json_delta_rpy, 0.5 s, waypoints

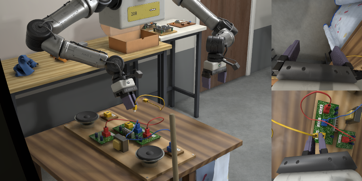R 443 -390 101, 58 -1 -82, 28 -94 21, 14. L 517 28 106, 0 0 -100, 0 -100 0, 94. Base. Camera 1651 -1389 807, -71 60 -38, 65 76 -2

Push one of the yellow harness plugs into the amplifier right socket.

{"right": {"position": {"x": -2.0, "y": -28.2, "z": -14.4}, "rotation": {"roll": 10.1, "pitch": 3.9, "yaw": -15.9}, "grip": 0.00}, "left": {"position": {"x": 0.1, "y": 0.0, "z": 0.0}}, "base": {"forward": 0.0, "left": 0.1, "turn_left": 0.0}}
